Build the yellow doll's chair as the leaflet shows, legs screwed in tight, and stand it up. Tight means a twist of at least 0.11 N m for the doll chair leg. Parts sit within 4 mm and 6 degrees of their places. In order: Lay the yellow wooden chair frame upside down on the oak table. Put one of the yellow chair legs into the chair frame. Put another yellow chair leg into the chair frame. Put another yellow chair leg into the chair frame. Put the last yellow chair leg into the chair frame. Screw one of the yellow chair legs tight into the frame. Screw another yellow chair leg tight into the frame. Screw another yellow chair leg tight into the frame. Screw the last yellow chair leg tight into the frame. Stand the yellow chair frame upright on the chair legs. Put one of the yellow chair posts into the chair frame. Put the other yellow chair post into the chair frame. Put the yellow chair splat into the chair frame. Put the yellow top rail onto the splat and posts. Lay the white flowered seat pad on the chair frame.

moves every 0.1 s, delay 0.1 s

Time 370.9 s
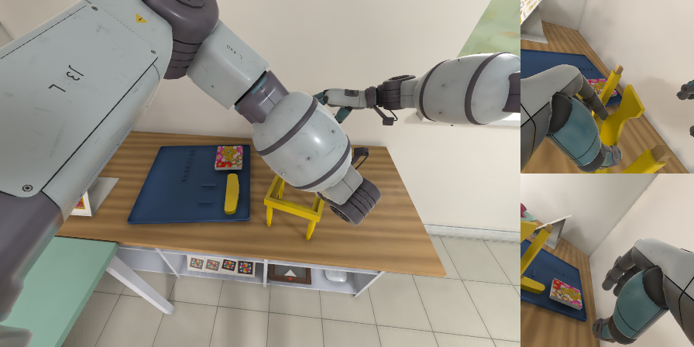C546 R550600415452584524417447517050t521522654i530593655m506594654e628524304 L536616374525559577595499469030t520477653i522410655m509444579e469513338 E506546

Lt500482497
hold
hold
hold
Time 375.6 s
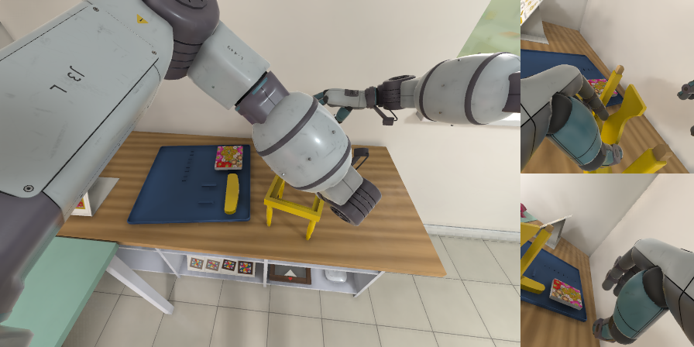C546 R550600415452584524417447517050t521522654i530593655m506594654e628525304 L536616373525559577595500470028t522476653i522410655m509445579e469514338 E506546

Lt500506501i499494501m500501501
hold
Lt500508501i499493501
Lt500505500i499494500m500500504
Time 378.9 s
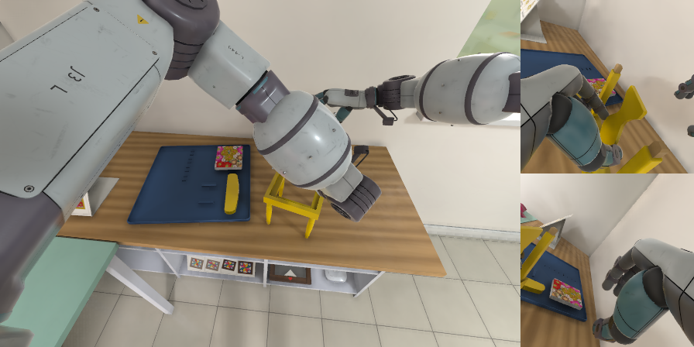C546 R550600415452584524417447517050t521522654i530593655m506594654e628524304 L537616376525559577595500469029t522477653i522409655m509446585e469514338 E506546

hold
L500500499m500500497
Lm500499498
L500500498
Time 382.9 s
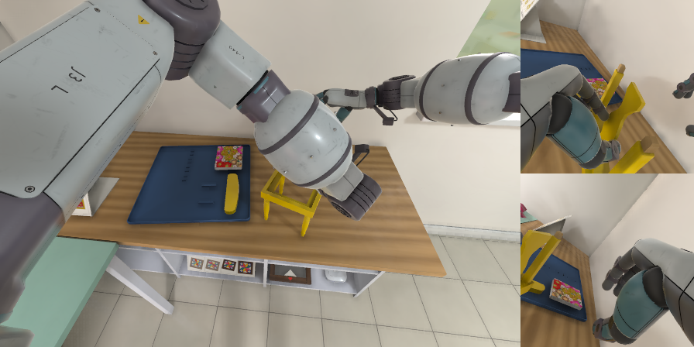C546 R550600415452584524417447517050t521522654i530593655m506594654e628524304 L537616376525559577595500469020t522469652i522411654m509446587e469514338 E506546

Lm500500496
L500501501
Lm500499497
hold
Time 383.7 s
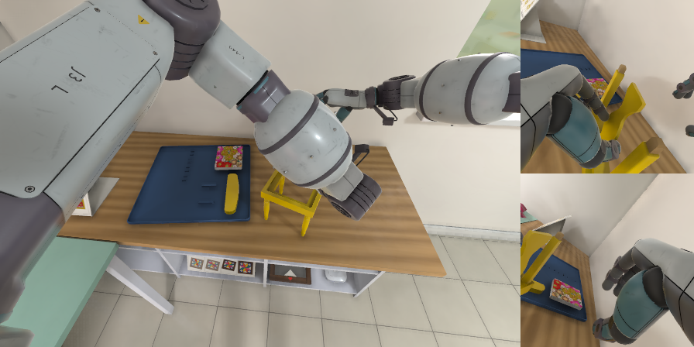C546 R550600415452584524417447517050t521522654i530593655m506594654e628525304 L537616376525559577595500469021t522469653i522412655m509445579e469514338 E506546

hold
hold
hold
hold
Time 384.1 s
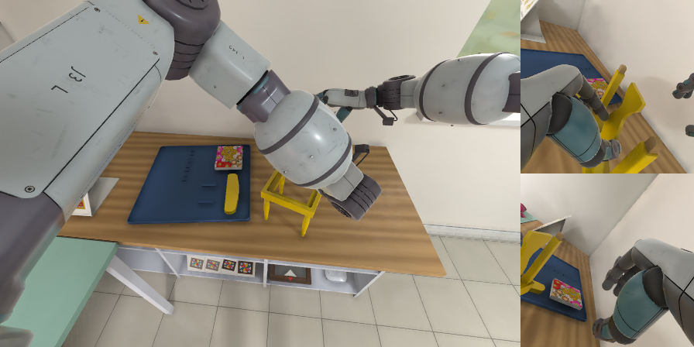C546 R550600415452584524417447517050t521522654i530593655m506594654e628525304 L537616376525559577595500469021t522469653i522411655m509444578e469514338 E506546

hold
hold
hold
hold
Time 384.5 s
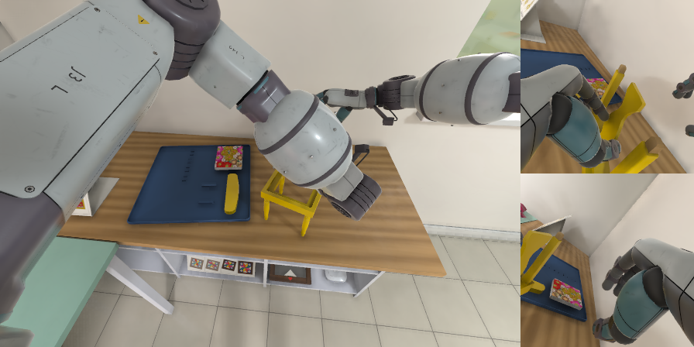C546 R550600415452584524417447517050t521522654i530593655m506594654e628525304 L537616376525559577595500469021t522469653i522411655m509444578e469514338 E506546

hold
hold
hold
hold
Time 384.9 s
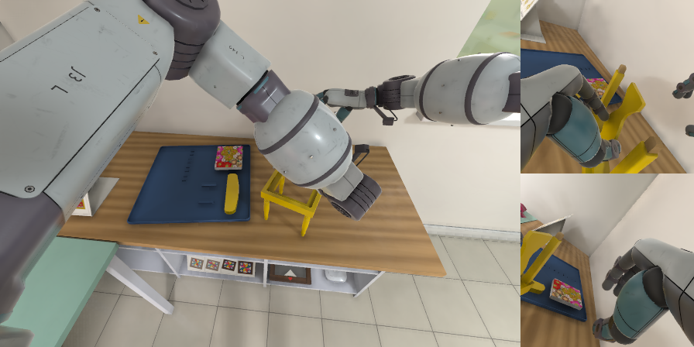C546 R550600415452584524417447517050t521522654i530593655m506594654e628524304 L537616376525559577595500469021t522469653i522411655m509444578e469514338 E506546

L500501500
L499501499
L499501498
hold
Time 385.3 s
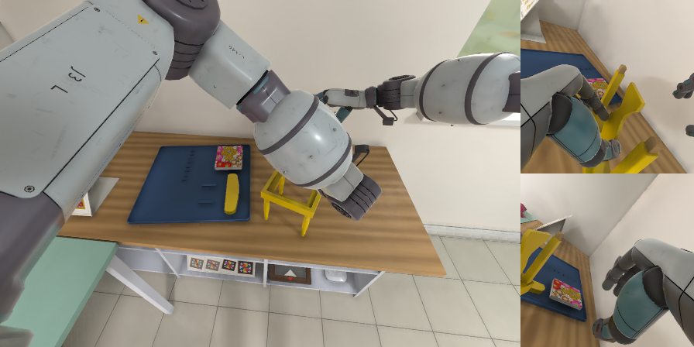C546 R550600415452584524417447517050t521522654i530593655m506594654e628524304 L537616376525559577595500469021t522469653i522411655m509444578e469514338 E506546

L499501499
Lt501489497i502513497
Lt500496499i501504499
Lt500501500i500499500
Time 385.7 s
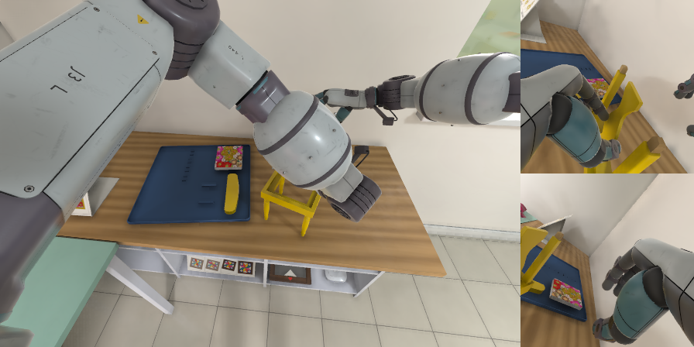C546 R550600415452584524417447517050t521522654i530593655m506594654e628524304 L537616376525559577595500469021t522469653i522411655m509444578e469514338 E506546

hold
Lt500501500i500499500
Li500498500
Lt499503500i499496500
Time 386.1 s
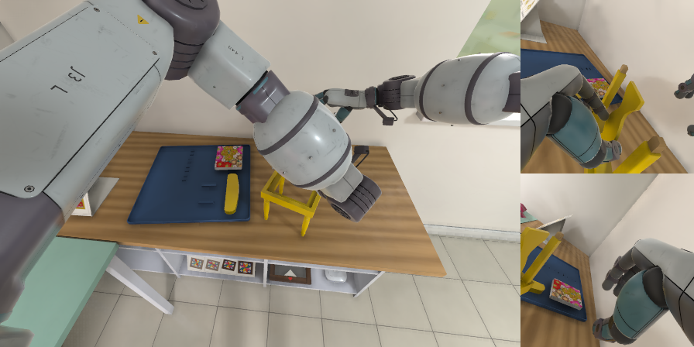C546 R550600415452584524417447517050t521522654i530593655m506594654e628524304 L537616375525559577595500469023t523471653i522410655m509444578e469514338 E506546

Lt499508500i499494500m500501504
Lt498512500i499493500m500502508
Lt499509500i500496500m500501510
Lt500504500m500501509
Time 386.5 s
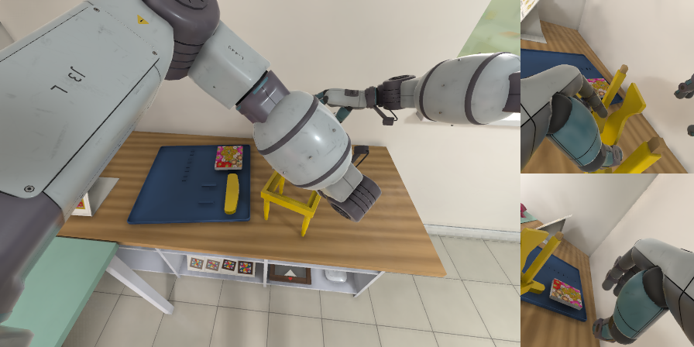C546 R550600415452584524417447517050t521522654i530593655m506594654e628524304 L537616376525559577595500469035t521480653i521403655m509446584e469514338 E506546

Lm500500506
Lm499500504
hold
hold
L499500500m500500501
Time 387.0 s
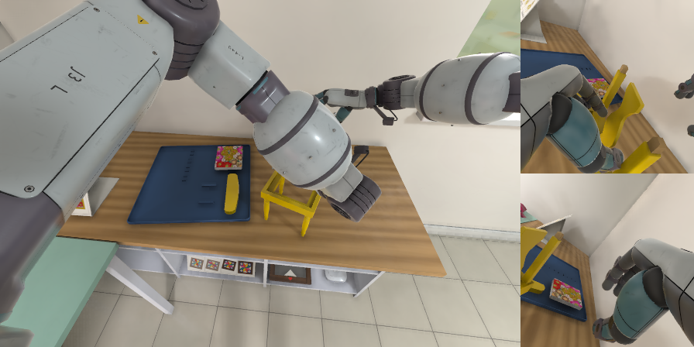C546 R550600415452584524417447517050t521522654i530593655m506594654e628524304 L537616376525559577595500469037t522482653i521403655m508446592e469514338 E506546

hold
L497500500
L496500499
L495500496
L494500493
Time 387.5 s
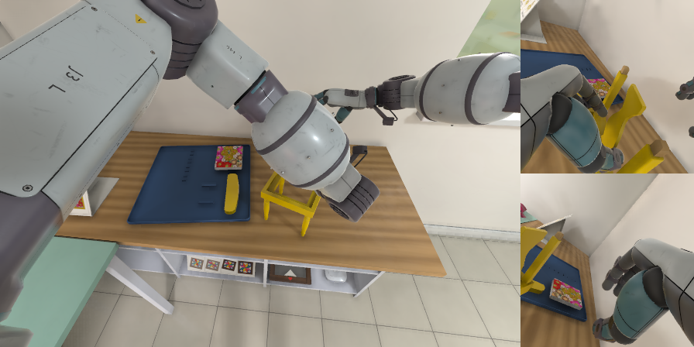C546 R550600415452584524417447517050t521522654i530593655m506594654e628524304 L536616375525559577595500469037t522482653i521403655m508446593e468513338 E506546

L493500489
L493500488
L495500489
L496500493
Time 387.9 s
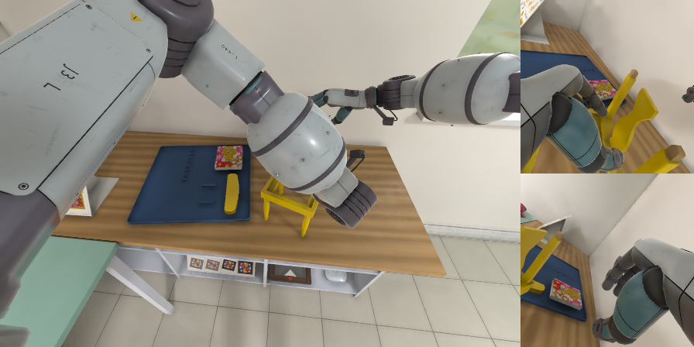C546 R550600415452584524417447517050t521522654i530593655m506594654e628524304 L533616371525559577595500469037t522482653i521403655m508446593e467513338 E506546

L498500497
hold
hold
R503497499 L499498496
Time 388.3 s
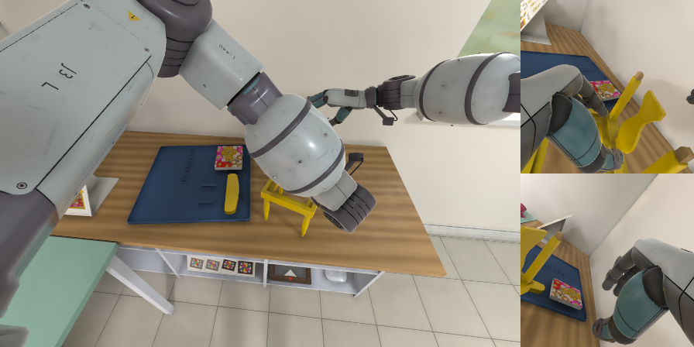C546 R550600415452584524417447517050t521522654i530593655m506594654e628524304 L532616369525559577595500469037t522482653i521403655m508446593e466513338 E506546

R506493498e506501495 L497495493501500500500t500498500i500502500
R512485495501500501500e511497490 L493492491501496498500t500497500i500503500
R517480492 L489493491499492495500t500492499i501509499m500500497
R519477490502500501500 L485497495498486491500t499500500i500501500m500499500
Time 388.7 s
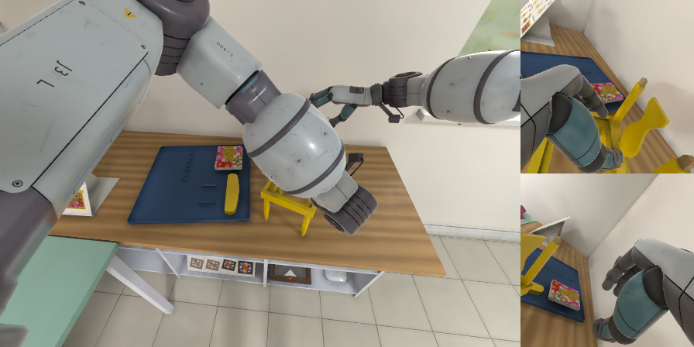C546 R554596414451584525417447517050t521522654i530593655m506594654e631524302 L530614367523558578596498473034t522480653i522405655m508446593e466512338 E506546

R518477491502499501500 L482501501498481487500t500501500m500500501
R514484493501499501500 L480505505497478485500
R509490497 L480505507497477485500
R504496499500500501500 L480504507497477485500
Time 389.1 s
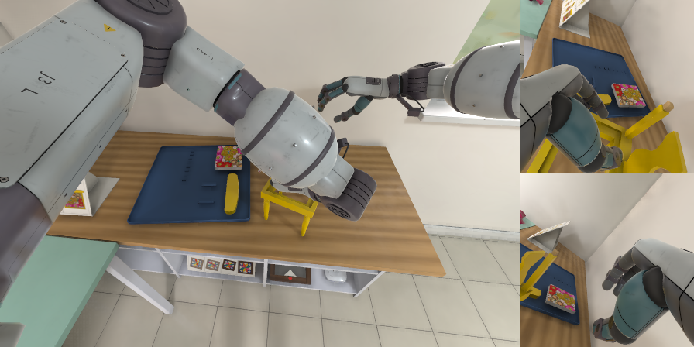C546 R560588411450582526418445515050t521522654i530593655m506594654e636520296 L522614367512558581598479500033t522479653i522405655m508446593e457517341 E506546

L480504507497477484500
L480504507497477484500
L480504507497477484500
L480504506497478485500e469512499
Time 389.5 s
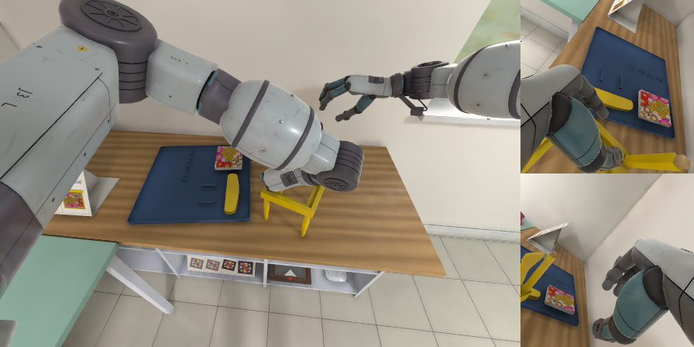C546 R561587410449582527418444515050t521522654i530593655m506594654e637520295 L513616370498560580585458534034t522479653i522405655m508446593e444525342 E506546

L480504507497478485500e468510498
L480503507497477484500
L479504507497477484500
L479503508497478485500
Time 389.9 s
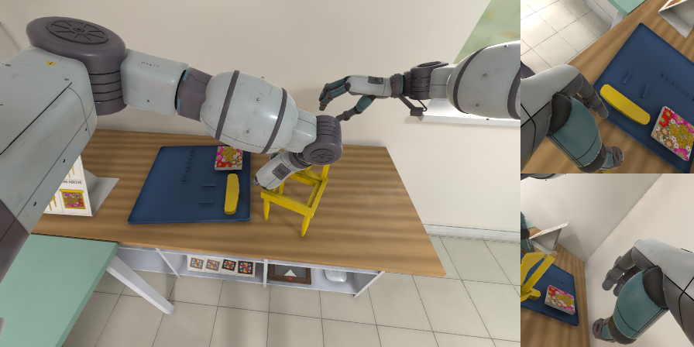C546 R561588410449582526418444515050t521522654i530593655m506594654e637520295 L504618372486565574557444560034t522480653i522405655m508446593e431530341 E506546

L479504508497478485500
L481505508497477485500
L483507509497477485500e469512492
L486509511496477486500e474512492
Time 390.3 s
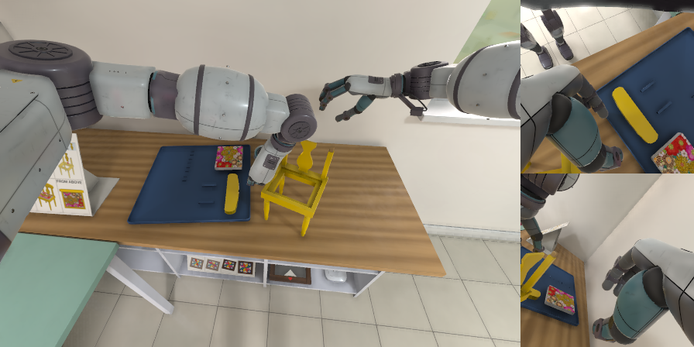C546 R561587410449582526418445515050t521522654i530593655m506594654e637520295 L495620375477572565521438576034t522480653i522405655m508446593e416536338 E506546

L487512513496476487500e478515493
L489513514496476488500e481517493
L489515513495476488500e482518493
L489513514495476487500e480516491
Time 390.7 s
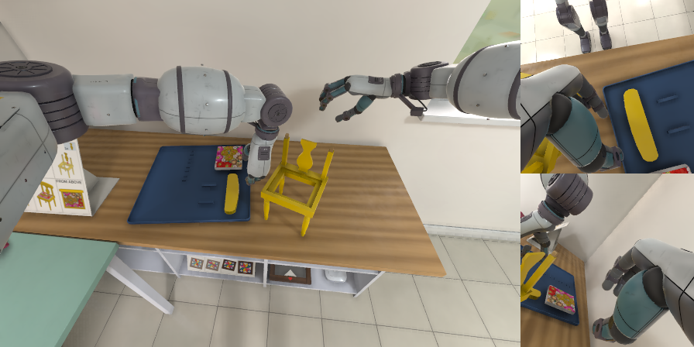C546 R561588410449582526418445515050t521522654i530593655m506594654e637520295 L490625379470581551482443580034t522480653i522405655m508446593e407542335 E506546

L488514513495476487500e479517490
L488514513496476488500e480517490
L488515513496476488500e480517489
L488515514496476488500e479517488
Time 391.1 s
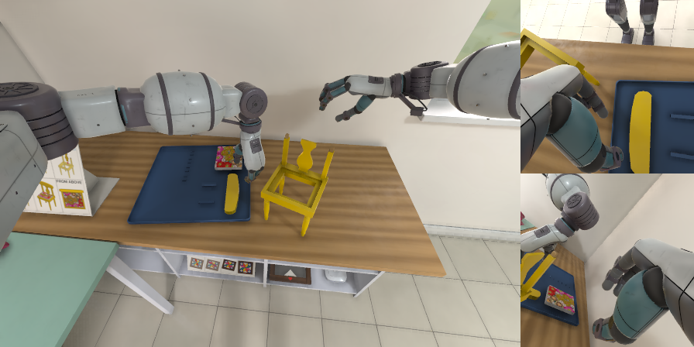C546 R561587410449582526418445515050t521522654i530593655m506594654e637520295 L485631384469589533445455570034t522480653i522405655m508446593e399549332 E506546

L488514514496476487500e479516488
L487515513496476487500e479517487
L487514513496476487500e479517485
L487515513496476488500e480517485
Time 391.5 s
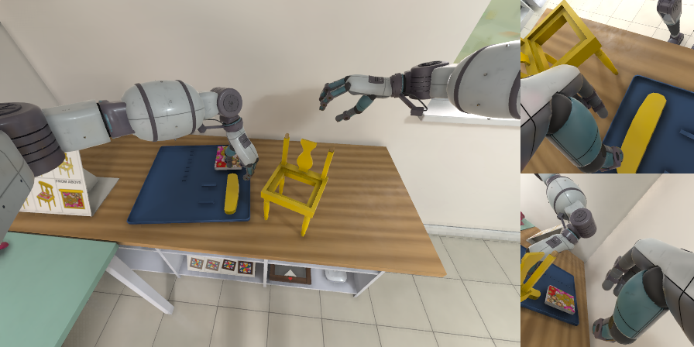C546 R561587410449582527418444515050t521522654i530593655m506594654e637520295 L480637389477596517417471547034t522480653i522405655m508446593e391556327 E506546

L487515512496476488500e480517484
L487516512496476488500e480517483
L487515513496477488500e481515483
L489520510497480489500e485516485
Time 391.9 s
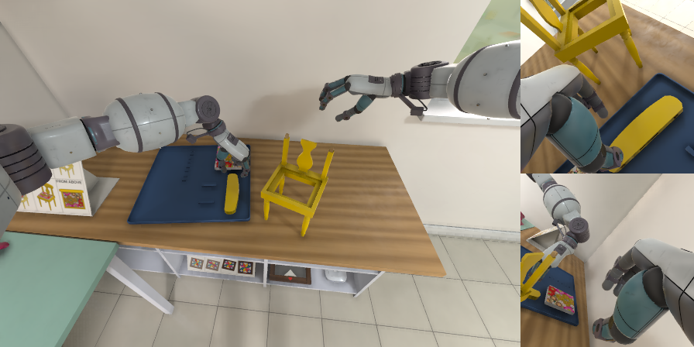C546 R561587410449582527418444515050t521522654i530593655m506594654e637520295 L475644394489599504402489516034t522480653i522405655m508446593e383563321 E506546

L491523507498485492500
L496521504499492495500
L499516501500497498500
L501509500
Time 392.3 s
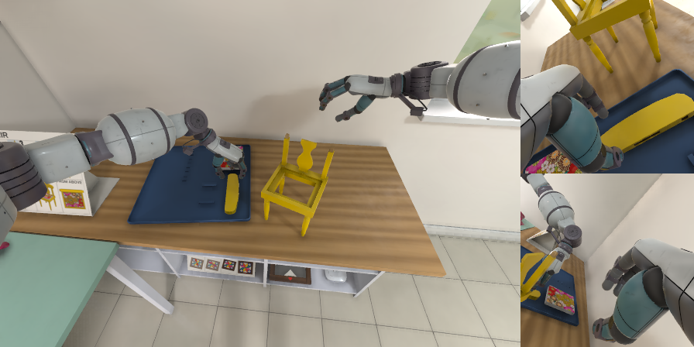C546 R561587410449582526418445515050t521522654i530593655m506594654e637520295 L472652397499600499400499497034t522480653i522405655m508446593e380569316 E506546

hold
hold
hold
L500503499
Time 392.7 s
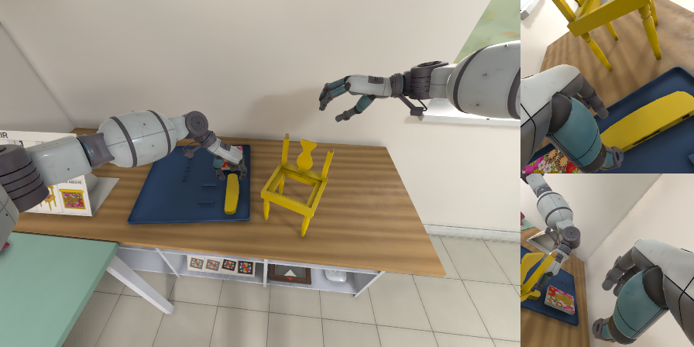C546 R561587410449582526418444515050t521522654i530593655m506594654e637520295 L472653397499600500400499497034t522480653i522405655m508446593e380571316 E506546

L500505499500499500500
L500510500
L500513500500499499500
L501515500
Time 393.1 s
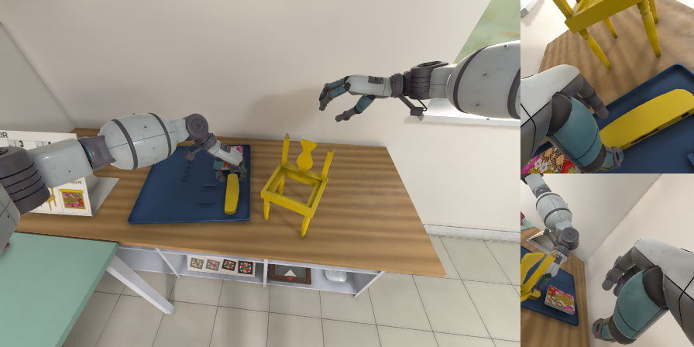C546 R561588410449582526418444515050t521522654i530593655m506594654e637520295 L472656397499600500400499496034t522480653i522405655m508446593e380572316 E506546

L501514500
L501511500
L500508499
Le499498500
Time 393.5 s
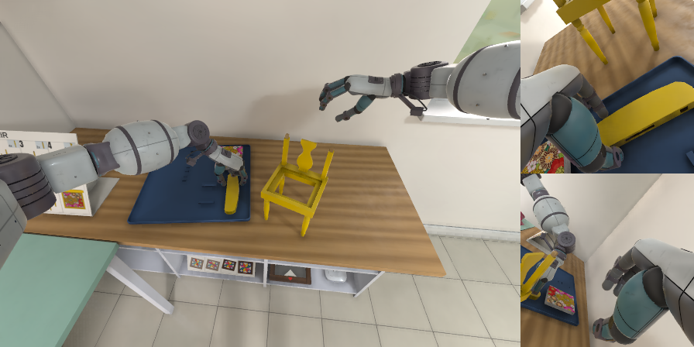C546 R561588410449582526418445515050t521522654i530593655m506594654e637520295 L472662397500600500400500496034t522480653i522405655m508446593e381575315 E506546

R500500500
hold
Lt500498501i500502500
Lt499495500i500505500
Li500506500
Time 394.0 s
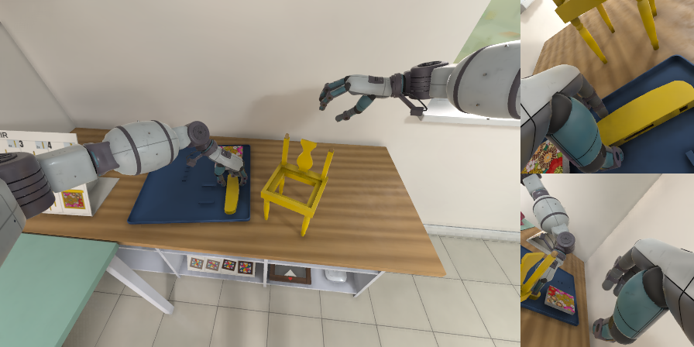C546 R561587410449582526418444515050t521522654i530593655m506594654e637520295 L472662397500600500400500496033t522479653i522405655m508446593e381575315 E506546

Lt500495500i501506500
Lt500496500i500506500
Lt500501500i500502500
Lt501489498i502513497m500500498
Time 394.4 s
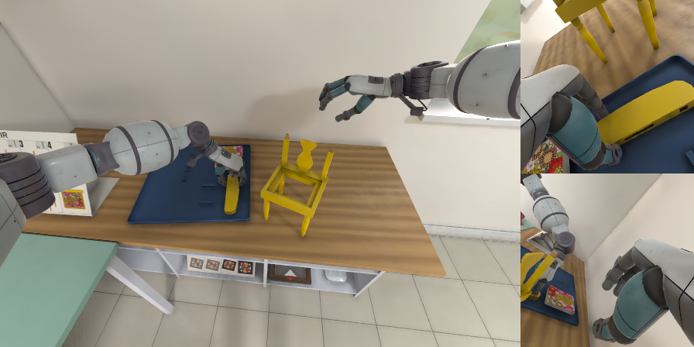C546 R561587410449582526418444515050t521522654i530593655m506594654e637520295 L472662397500600500400500496027t521476653i522411655m508446593e381575315 E506546

Lt502476494i504525493m500501496
Lt503466490i505533489
Lm500500496
Lt503466490i505533489m500500496
Lm500500496
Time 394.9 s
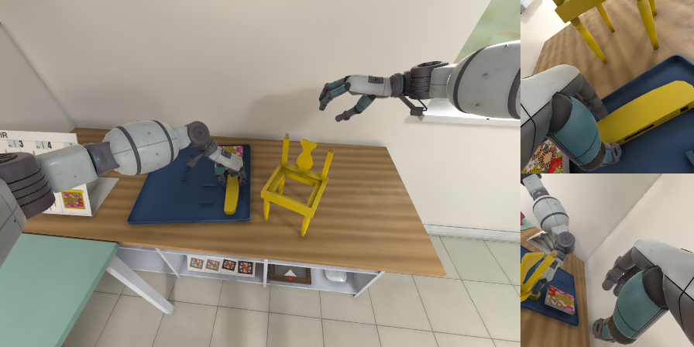C546 R561587410449582526418445515050t521522654i530593655m506594654e637520295 L472662397500600500400500496023t521473653i522413654m508447588e381575315 E506546

Lm500500496
L500499500
L500496500i506533489m500500496
L500490500500501500500
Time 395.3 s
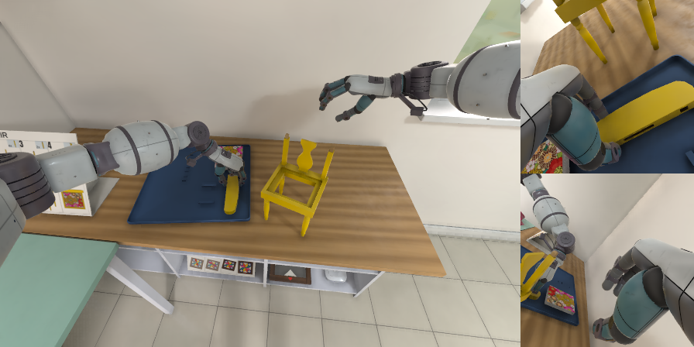C546 R561587410449582526418444515050t521522654i530593655m506594654e637520295 L472662397500600500400500496023t521473653i522413654m508446584e381575315 E506546

L500480499m500499497
L501470498500499498500
L503460496500496493500e483487492
L504455493500492488500t505467491m500499498e475489485
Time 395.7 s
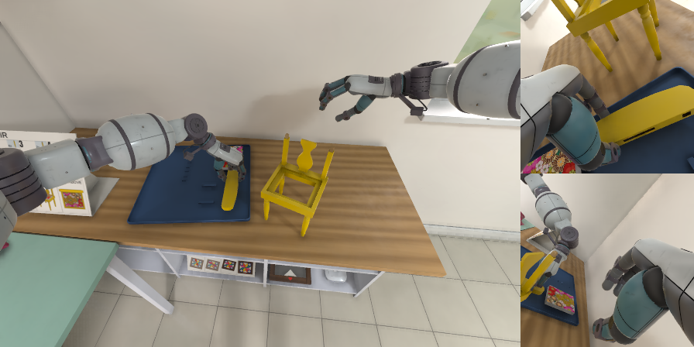C546 R561587410449582526418444515050t521522654i530593655m506594654e637520295 L473652396502600500400502495023t520473653i524413655m508446580e379572315 E506546

L506450489500488482500e469494476
L507450486499486478500e466500470
L508448486500485476500e467502467
L509449485500485476500e470504467
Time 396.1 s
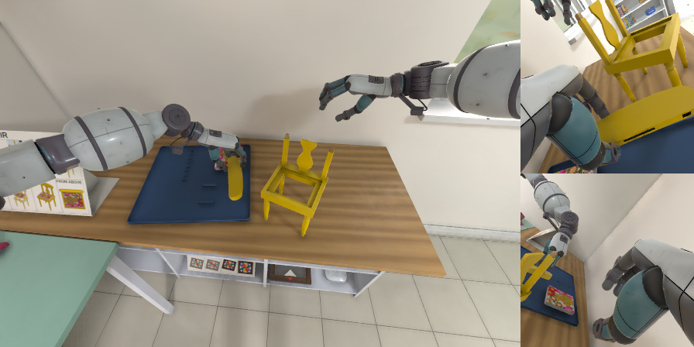C546 R561587410449582526418444515050t521522654i530593655m506594654e637520295 L477631392527596503406527478024t520473653i524413655m508445579e367568306 E506546

L509448486500485476500t506467490e473505467
L510451486501486476500e477507468
L515457487504485477500e482511471
L521463489508485479500e489517476
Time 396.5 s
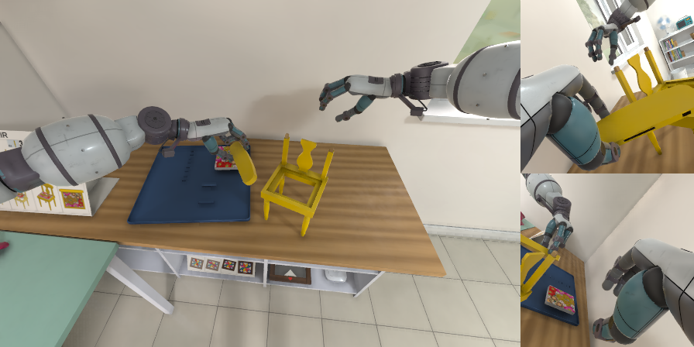C546 R561588410449582526418444515050t521522654i530593655m506594654e637520295 L482609387555583514427555461024t521473653i524413655m508445578e355569293 E506546

L528473490513485481500e498527483
L534478493517484483500
L537483494518483485500t506467490
L538483494519483485500
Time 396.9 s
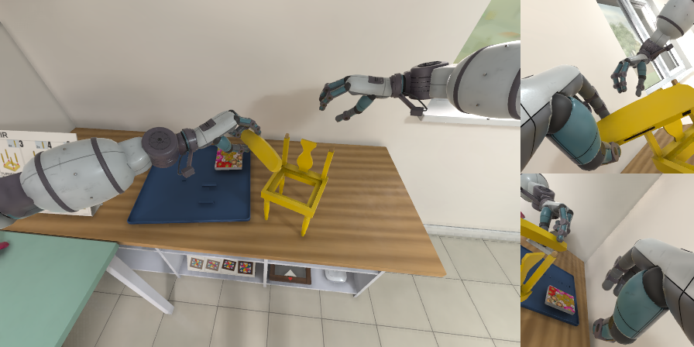C546 R561587410449582526418445515050t521522654i530593655m506594654e637520295 L494597384567562542452578460024t521473653i524413655m508445578e354577286 E506546

L539483494520483485500e536564497
L539484494520482485500e545565499
L540482495520482485500e555565500
L539485495519483486500
